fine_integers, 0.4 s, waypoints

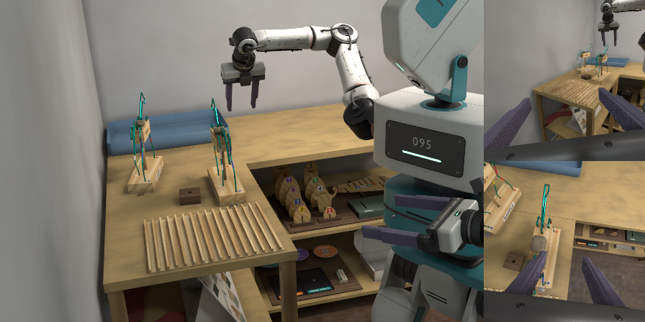R 108 -695 1133, -23 -43 -87, -88 47 0, 67. L 349 54 1089, 16 -98 -15, -98 -17 8, 128. Base. Camera 1200 683 1639, -57 -73 -37, -77 64 -7
10812,-69462,113261,13846,-22983,3609,6747,34915,5422,108854,14811,-11644,11882,12800,0,0,0

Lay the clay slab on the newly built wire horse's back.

done
